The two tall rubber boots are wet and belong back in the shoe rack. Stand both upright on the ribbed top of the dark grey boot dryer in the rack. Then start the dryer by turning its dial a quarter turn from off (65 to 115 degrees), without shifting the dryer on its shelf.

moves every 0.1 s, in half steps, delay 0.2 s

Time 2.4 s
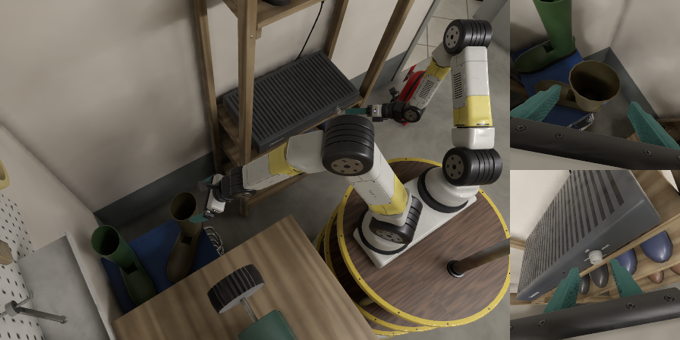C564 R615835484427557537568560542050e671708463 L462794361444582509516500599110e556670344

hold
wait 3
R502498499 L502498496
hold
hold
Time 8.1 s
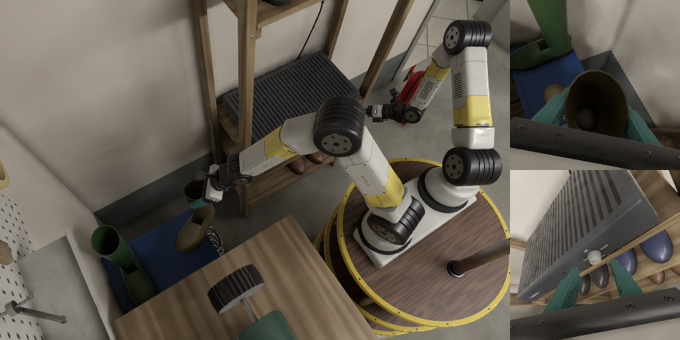C564 R615835484427556538568560542050e672709464 L462797372443582506511500599073e554674358

L593470555499520498500
L592470556500522500500
L593470555500522500500
R502498499 L592470553500522500500
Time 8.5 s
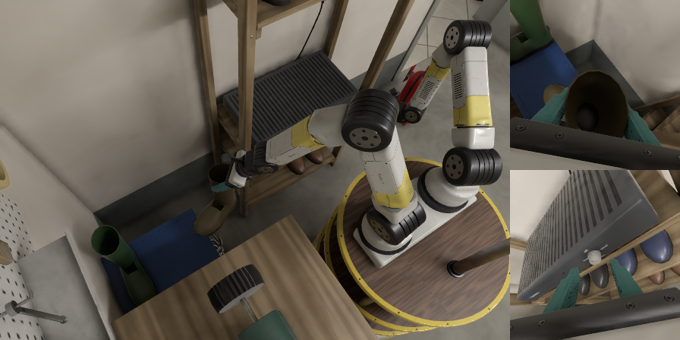C564 R615835484427556538568560542050e672709464 L482791384445582515527501596073e568665357

L589470553500520500500
L583472548500520500500
L577474545500520500500
L573476540500518500500
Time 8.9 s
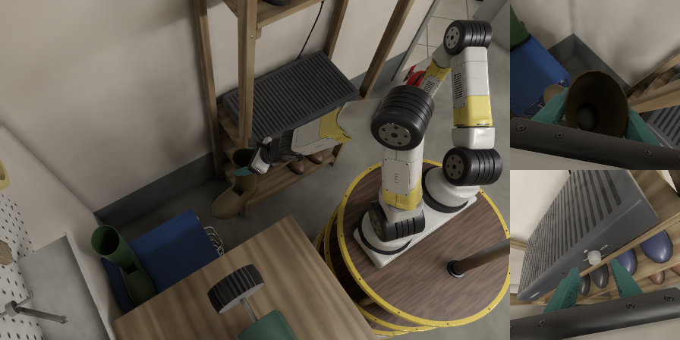C564 R616835484427556538568560542050e672709464 L501785396448582524542500591073e583659354

L572476539500516500500
L570476540501516502500
L572476539500518503500
L575476539498518501500
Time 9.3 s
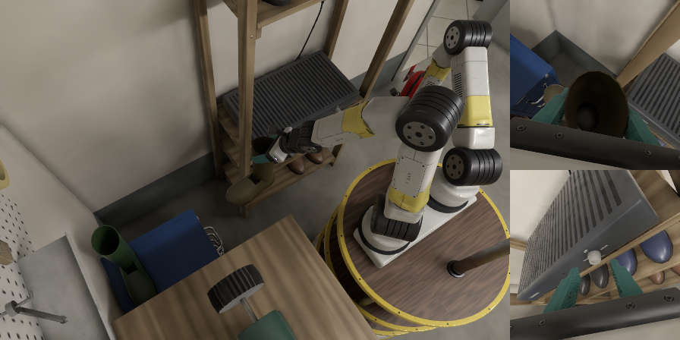C564 R616835484427556538568560542050e672709464 L515781404452582530552500585073e595656352

L582476541500520500500
L586474543501520502500
L591474543500522503500
L598474548498524501500
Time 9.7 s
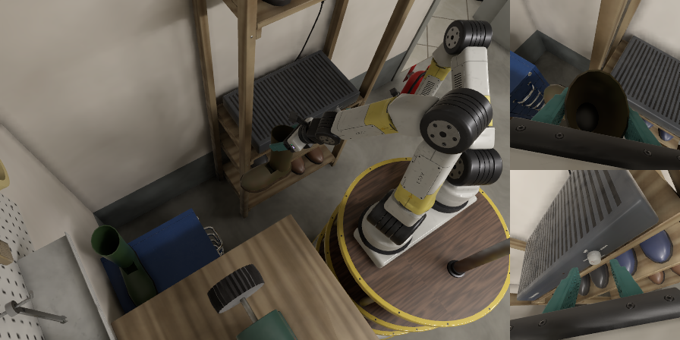C564 R616835484426556538568560542050e672709464 L534776414457582537565500576073e607655350

L599476549500526500500
L596478552501528502500e542502485
L593478557501530502500e530504493
L588478567500532500500e514502501
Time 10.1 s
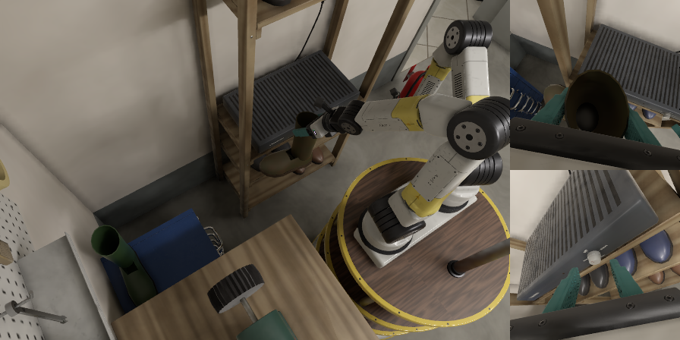C564 R616835484426556538568560542050e672709464 L555771425464582544577500564073e620655346

L575480576498536501500e487500516
L558482584500538503500e465500530
L541486589501536502500e455502543
L531488589500536500500e457506555
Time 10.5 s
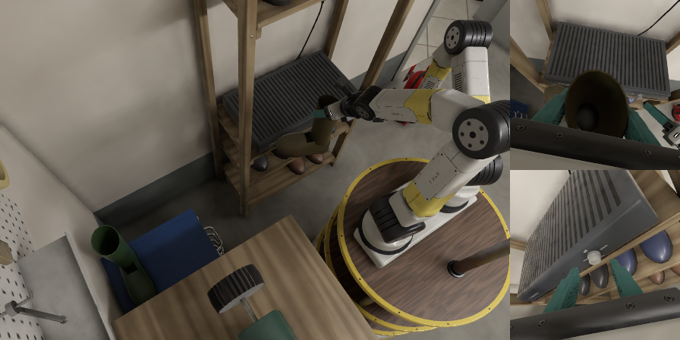C564 R616835484427556538568560542050e672709464 L573768441475582551591501542073e623655345

L523490586500534500500e459510560
L514492582500532500500e464512562
L513496583501532502500e467518570
L514500591501536502500e475524579
